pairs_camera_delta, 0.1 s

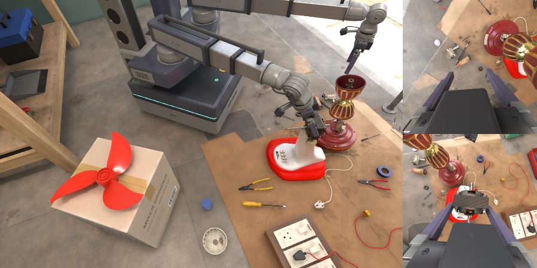R 419 -38 827, 55 46 69, 3 82 -57, 80. L 695 -325 1027, 10 57 81, -44 76 -48, 80. Camera 1060, -10 -57 -81

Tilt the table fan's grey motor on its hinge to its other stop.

R: position x=+13 y=+1 z=+1 rotation rx=+0.1 ry=-1.0 rz=+0.7 | L: position x=+0 y=+0 z=+0
